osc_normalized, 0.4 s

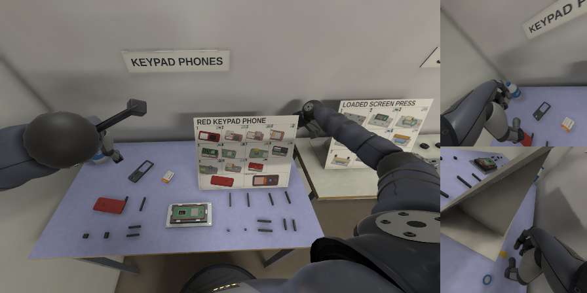R 523 -410 32, 2 0 -100, 33 94 0, 9, tips 18 30 107, 17 65 108, 6 43 74, -10 40 66, -22 39 60. L 480 140 284, 25 0 -97, -89 -39 -23, 28, tips 16 -17 107, 16 -77 108, 6 -44 74, -10 -40 66, -22 -39 59. Base. Head -19 49. Camera 124 -25 608, 62 -21 -75, -32 -95 0

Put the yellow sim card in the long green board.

[-0.014, 0.020, -0.018, 0.011, 0.067, 0.049, 0.81, 0.003, 0.017, 0.000, 0.001, 0.002, 0.002, 0.000, 0.000, 0.000, 0.000, -0.004, 0.001, 0.000, 0.000, 0.000, 0.000, 0.000, 0.000, 0.000, 0.000, 0.000, 0.42, 0.000, 0.000, 0.000, 0.000, 0.000, 0.000, 0.000, 0.000, 0.000, 0.000, 0.000, 0.000, 0.000, 0.000, 0.000, 0.000, 0.000, 0.000, 0.000, 0.000]
